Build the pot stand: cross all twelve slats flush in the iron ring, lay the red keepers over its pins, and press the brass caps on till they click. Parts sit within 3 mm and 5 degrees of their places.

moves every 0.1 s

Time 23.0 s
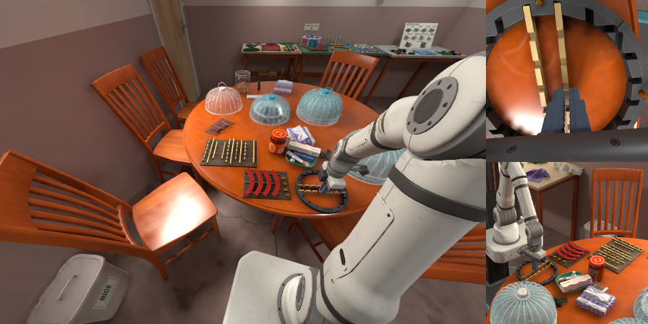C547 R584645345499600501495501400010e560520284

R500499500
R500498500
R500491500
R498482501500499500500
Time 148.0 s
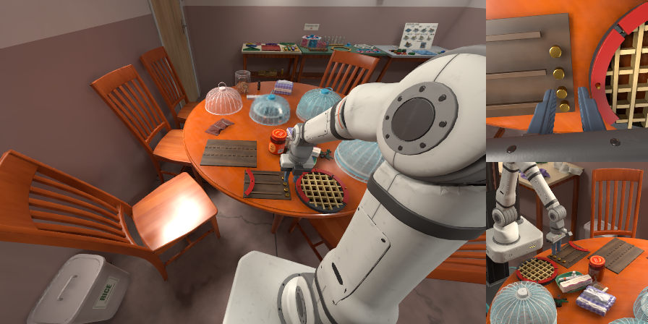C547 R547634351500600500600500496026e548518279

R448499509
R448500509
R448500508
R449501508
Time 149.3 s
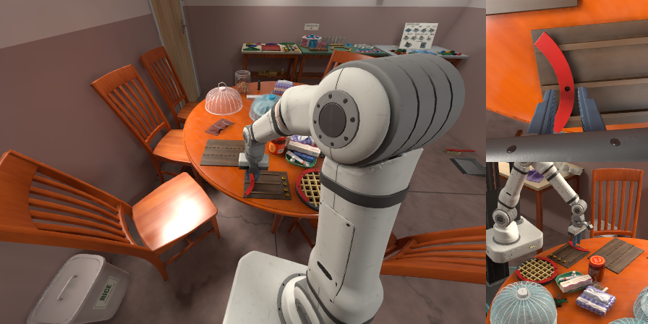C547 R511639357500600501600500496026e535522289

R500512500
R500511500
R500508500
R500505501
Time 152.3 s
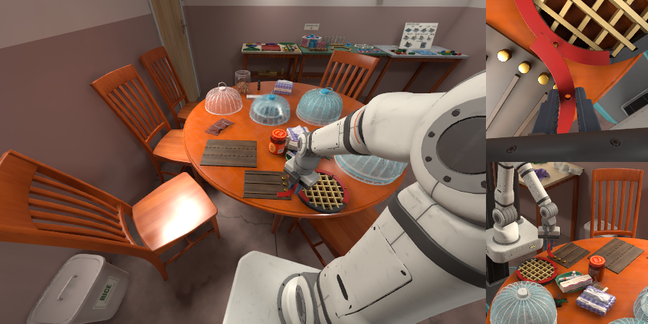C547 R553634338499600501559501419019e549515267

R531500485500520499500
R531500486500519499500
R531500485500519500500
R531500485499520500500
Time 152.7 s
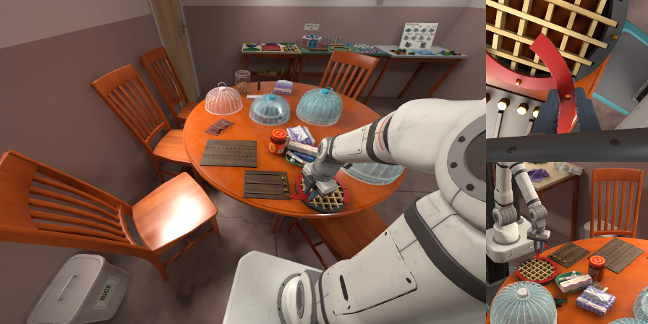C547 R566634332499600501534501406019e550515263

R532500485499520499500
R531501486500519499500
R529504487500518499500
R525507488500516500500
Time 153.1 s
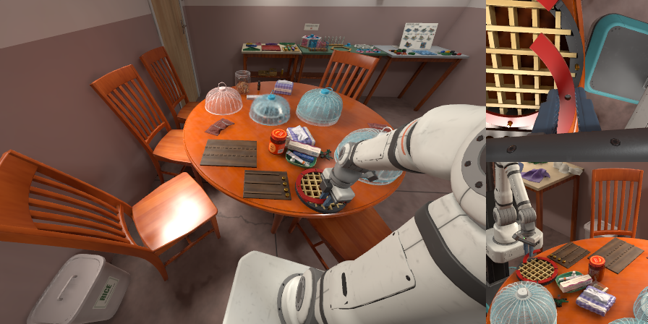C547 R578635327500600501507501400019e551515262

R518511492500511500500
R510512495500506500500
hold
R501502500
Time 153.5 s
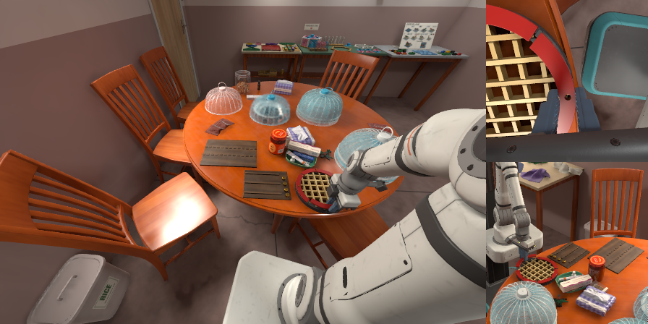C547 R584639324499600501496501400019e554515265

R500500500500500499500
R500500500
hold
hold
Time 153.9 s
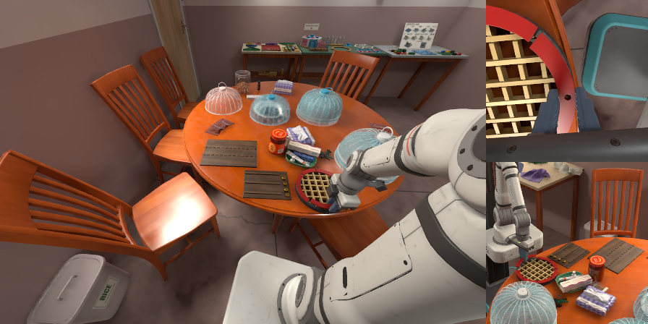C547 R584639324500600501496501400019e554515265

R500501500
R500503500
R500505500
R500506500
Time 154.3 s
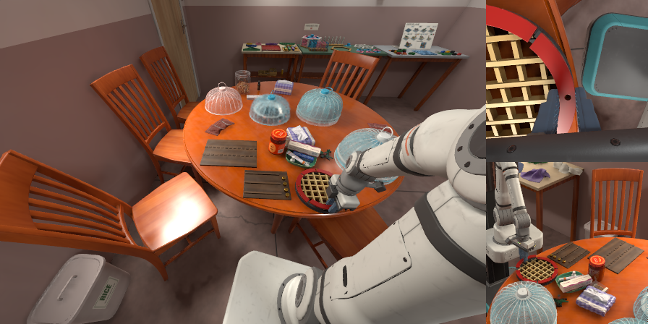C547 R584641324500600501496501400019e554515266

R500507500
R499507500
R499506500
R500504500
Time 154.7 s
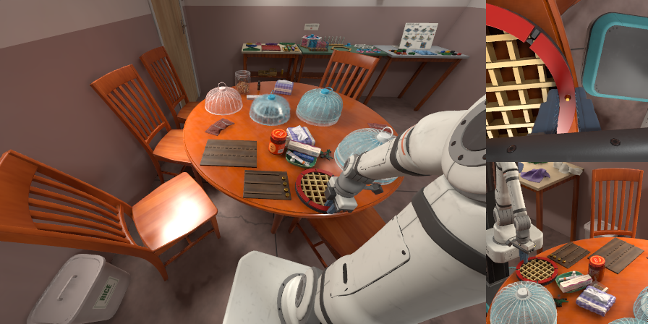C547 R583643324500600501496501400019e555516268

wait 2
R500500500
hold
R500500500500500500510
R500500500500500500507
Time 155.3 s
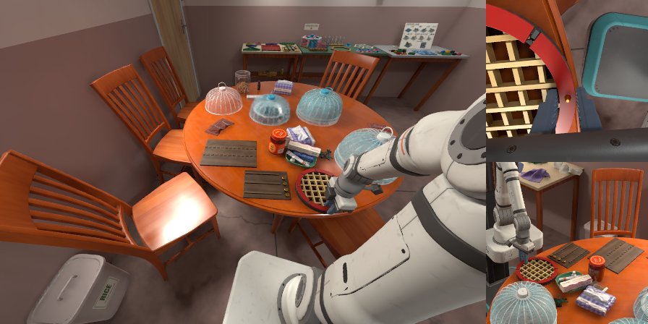C547 R584644324500600501496501400026e555516269

R500499500
hold
R500498500
R500492500
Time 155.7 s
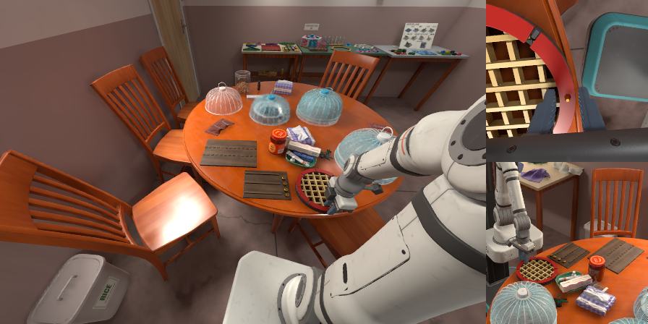C547 R584643324500600501496501400026e555516268

R499485502500499500500
R492480509500494500500
R483480518500489500497
R477485525500484500500
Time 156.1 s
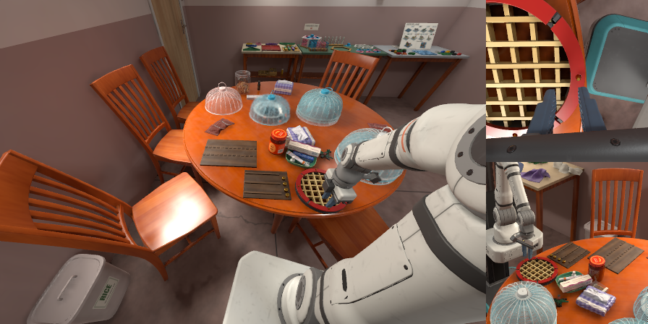C547 R580636328500600501503501400026e552515265

R475493527500482501500
R474498528500482501500
R474500528500482500500
R474500527500482500500
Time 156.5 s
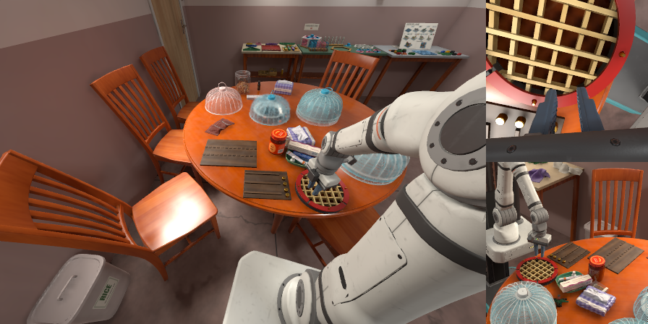C547 R569634339500600500529500404023e552516270

R475500527500482501500
R475500528501482501500
R474500527501482501500
R474501527500482500500
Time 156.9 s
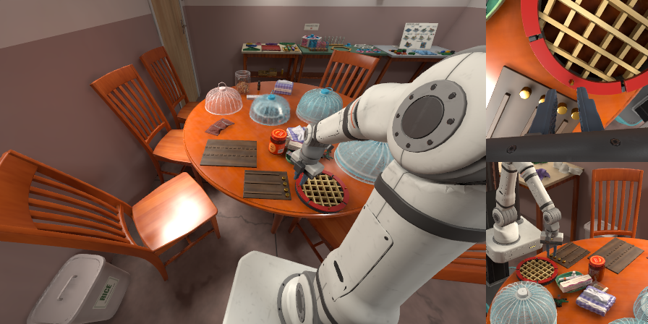C547 R559634350500600501553501415023e551517278

R475502527500483500500
R477506526500484500500
R480509521500486501500
R487511514500491501500
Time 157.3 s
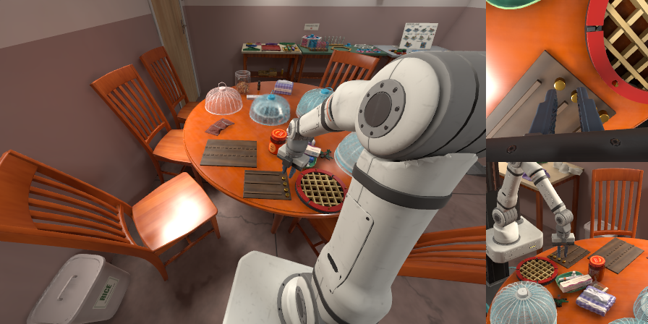C547 R549636361500600500571500429023e548520288

R494511507501496501500
R498507502501498500500
hold
R500500499500500500500
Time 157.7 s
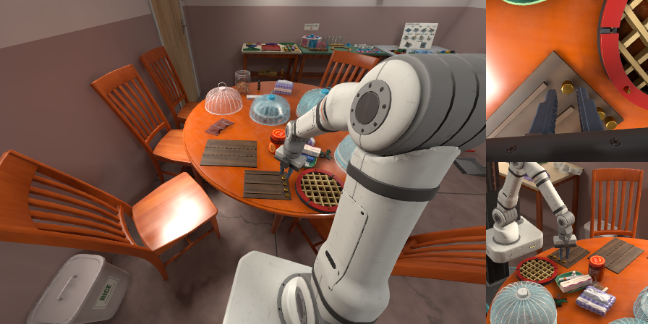C547 R547639363500600501574501433023e548522291

hold
hold
hold
R500504500
R500510500
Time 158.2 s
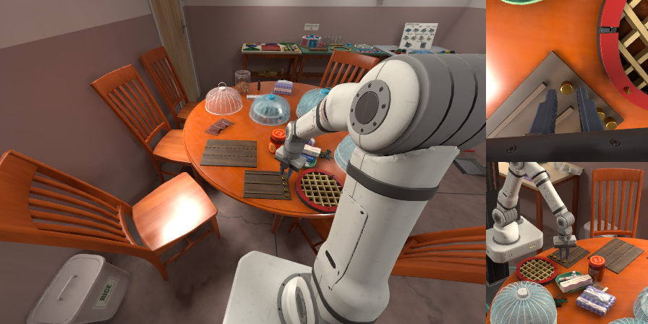C547 R547641362499600500574501432023e548522291

R500513500
R500513500
R500509500
R500505500
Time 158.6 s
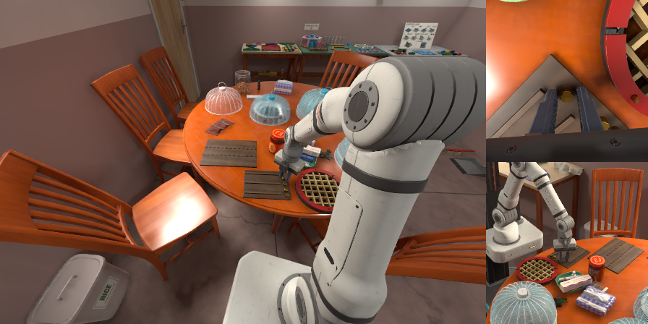C547 R547645362500600500574501432023e548523294

R500502500
hold
hold
R500500500500500500477
hold
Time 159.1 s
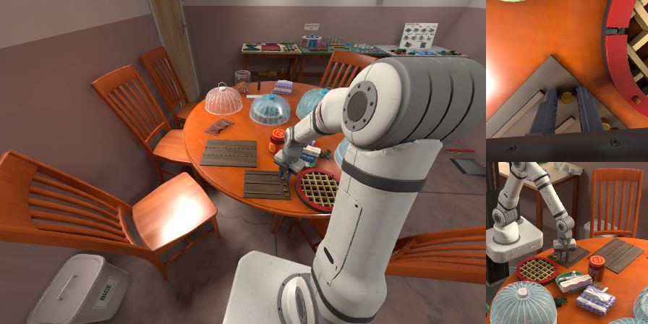C547 R547646362500600500574501432022e548523295

hold
hold
hold
hold
R500491500
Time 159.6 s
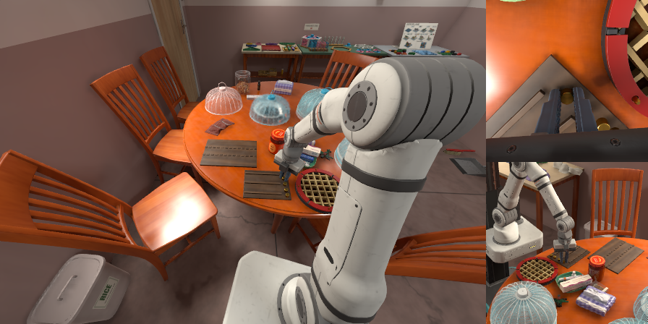C547 R547646362500600500574501432015e548523295

R503482499
R515474496
R530473492
R543480489
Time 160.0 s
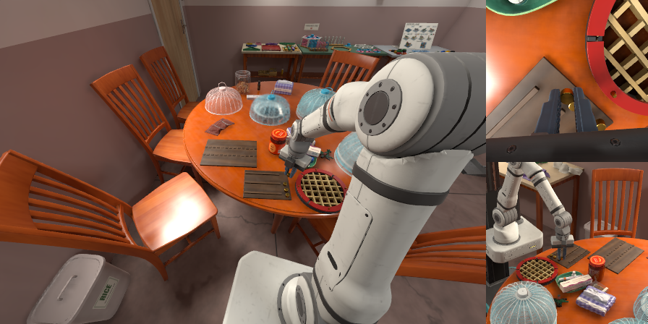C547 R553637361499600501574501432015e550520288

R549490487
R552497487
R553500487
R554500486
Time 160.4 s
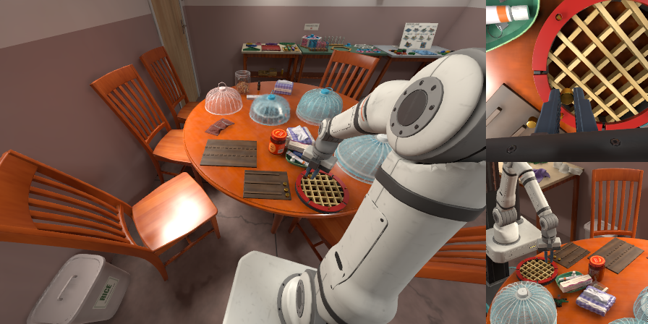C547 R574634356499600501574501432015e556519284

R554500486
R553500487
R552501487
R548504488
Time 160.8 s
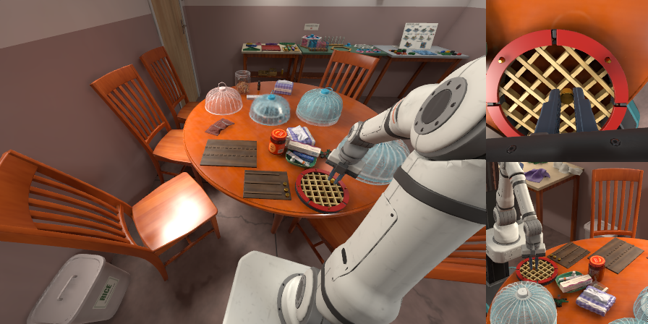C547 R596634350499600501574501432015e563520284

R542506489
R528509493
R514510497
R504507499
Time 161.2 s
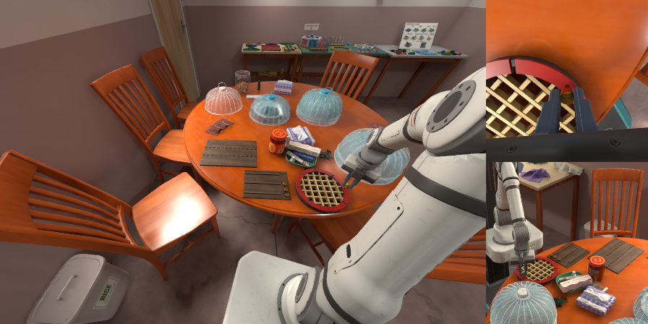C547 R609637347500600501574501432015e569522286

R501503500
R500500500
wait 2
R500500500
R500502500
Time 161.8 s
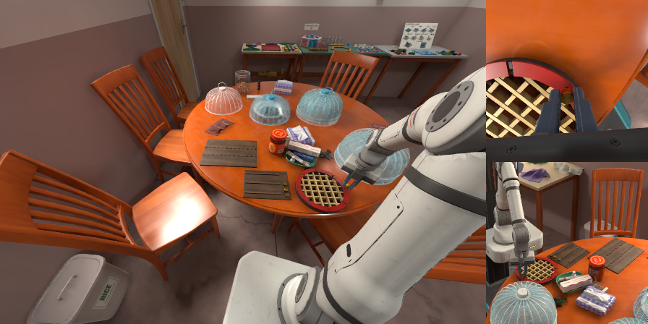C547 R609638347500600500574500432015e569522286

R500504500
R500505500
R500505500
R500505500
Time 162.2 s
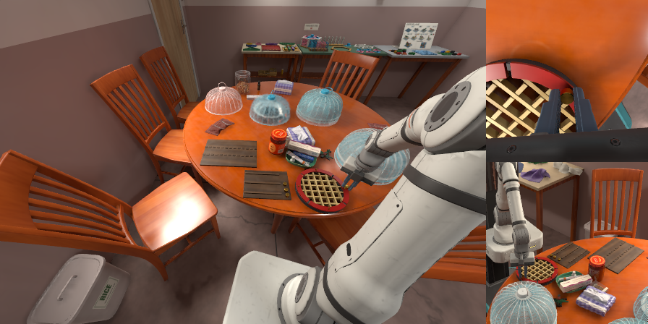C547 R609640347500600500574500432015e570523287

hold
hold
hold
R500500500500500500510
R500500500500500500506
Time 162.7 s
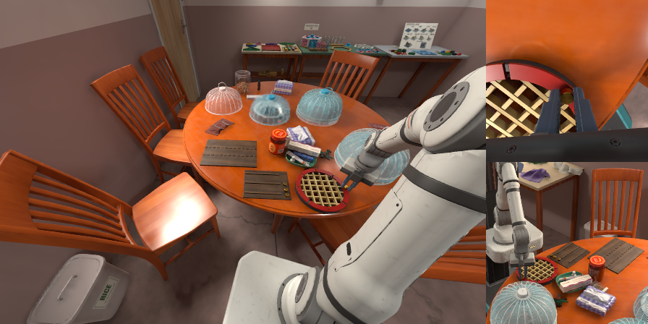C547 R609641347500600500574500432015e570523287

hold
R500499500
R500494500
R500490500
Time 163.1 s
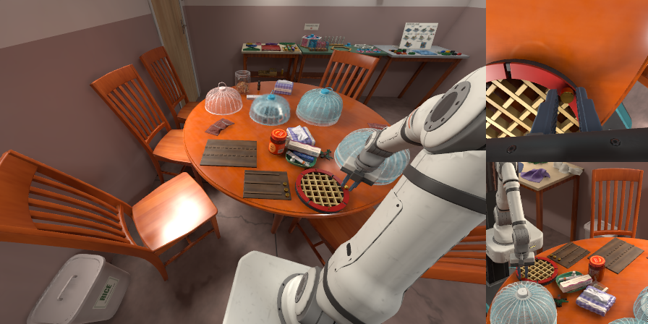C547 R609639347500600500574500432021e570523287

R500491500
R500496500500500500479
hold
hold
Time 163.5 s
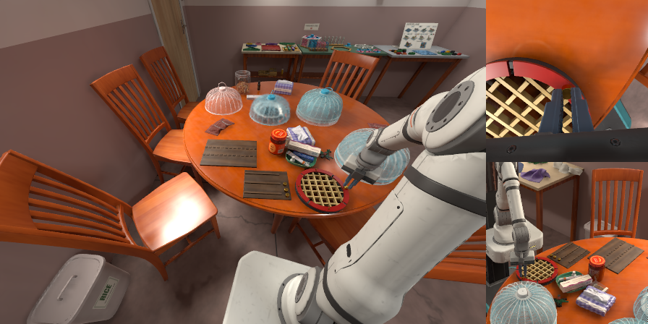C547 R609638347500600500574500432005e569522286

hold
R500501500
R500505500
R500510500
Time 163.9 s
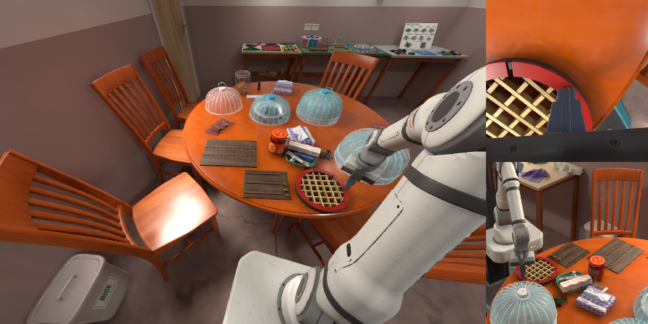C547 R609639347500600500574500432000e569522286

R500512500
R500515500
hold
R500515500
hold
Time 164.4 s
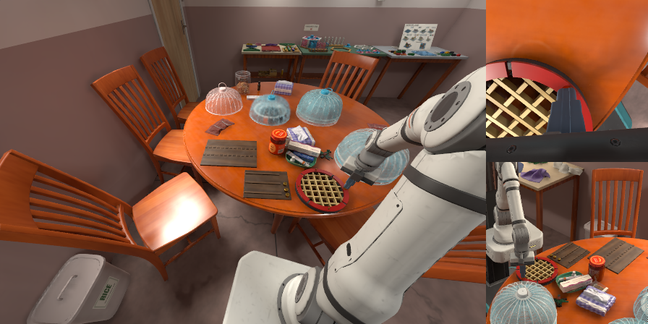C547 R609639348500600501574501432000e570523288

hold
R500507500
R497499500
R484490500500498500500
R468483500500496500523
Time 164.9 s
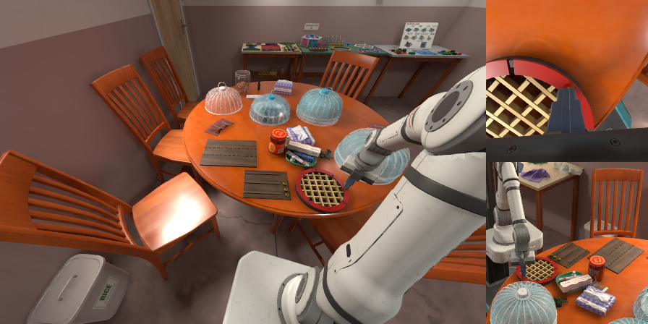C547 R606638347500600500574500433000e568522285

R455485500500495500500
R450494500500494500500
R447499500500493500500
R446500500500493500500
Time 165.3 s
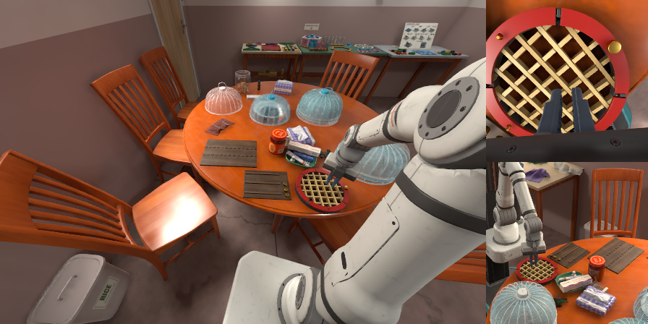C547 R587634347500600500580500440016e559518279

R446500500500494501500
R447500500500494501500
R447500500500494501500
R447501500500493501500
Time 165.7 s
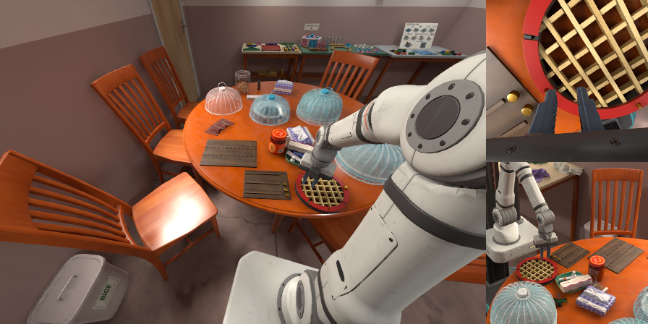C547 R565634347500600500585500447023e552517276

R452505501500494501500
R459509501500495500500
R474512500
R488512500501498501500
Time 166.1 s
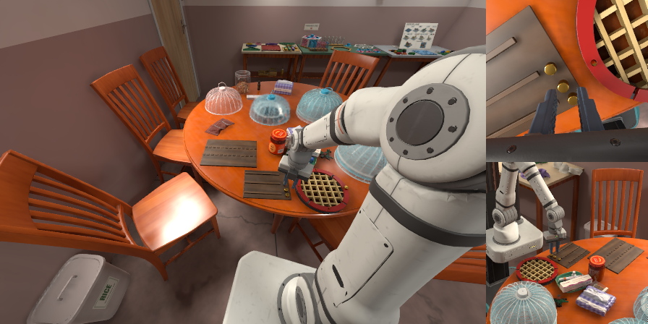C547 R548637347501600500588499453023e548517277

R497508500
R499503500500500501500
R500500500
hold
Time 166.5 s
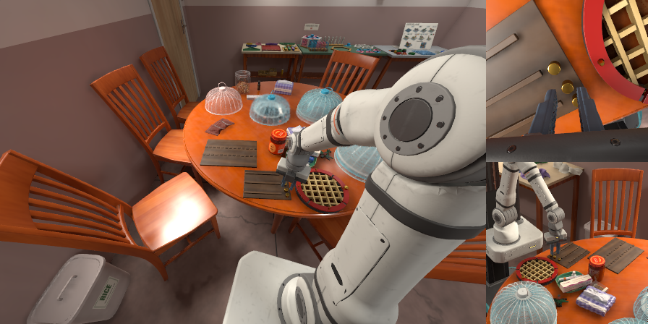C547 R547639347499600500589501454023e548518279

hold
hold
R500505500
R500510500
R500513500
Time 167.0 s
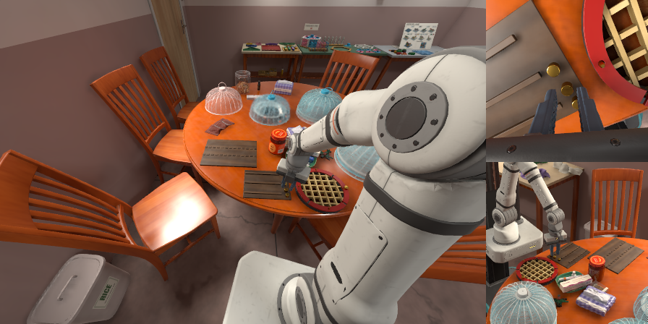C547 R547641347499600500589501454023e548518280

R500512500
R500509499
R500506500
R500503500
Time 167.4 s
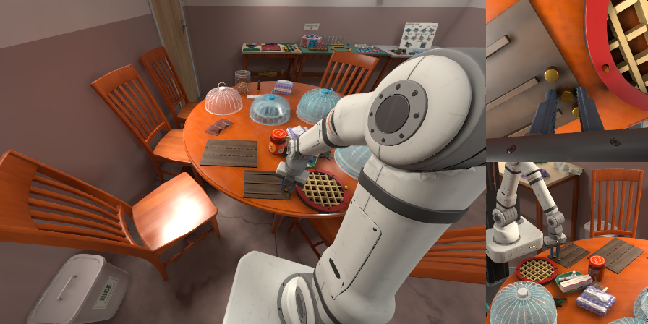C547 R547645347499600500589501454023e548519283

hold
hold
R500500500500500500477
hold
hold
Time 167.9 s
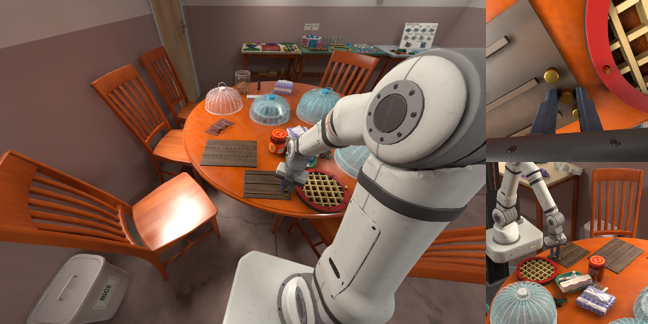C547 R547646347499600500589501454017e548519284

hold
hold
hold
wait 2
R500492500
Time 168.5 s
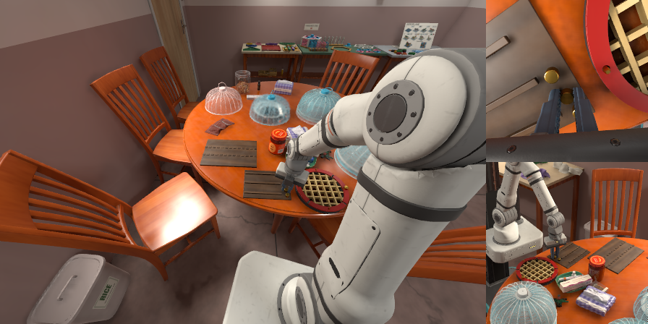C547 R547646347499600500589501454015e548519284

R502484501
R510476507
R521473514
R532479521
